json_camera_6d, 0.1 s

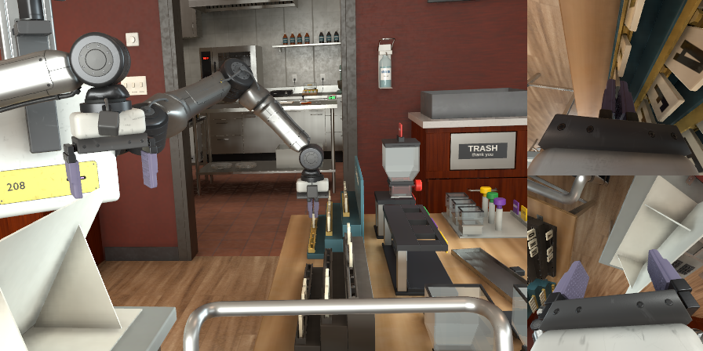R -215 11 777, 5 98 19, -88 13 -45, 94. L 152 114 1651, 5 98 19, 99 -2 -13, 5. Base. Camera 508, -5 -98 -19
{"right": {"position": [-0.215, 0.011, 0.777], "rotation": [0.463, 0.150, -0.873, -0.885, 0.131, -0.447], "gripper": 0.094}, "left": {"position": [0.152, 0.114, 1.651], "rotation": [0.124, -0.195, 0.973, 0.991, -0.024, -0.131], "gripper": 0.005}, "base": [0.000, 0.000, 0.000]}

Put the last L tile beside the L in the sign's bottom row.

{"right": {"position": [-0.215, 0.011, 0.777], "rotation": [0.463, 0.151, -0.873, -0.885, 0.130, -0.447], "gripper": 0.094}, "left": {"position": [0.153, 0.117, 1.651], "rotation": [0.123, -0.195, 0.973, 0.991, -0.024, -0.130], "gripper": 0.000}, "base": [0.000, 0.000, 0.000]}
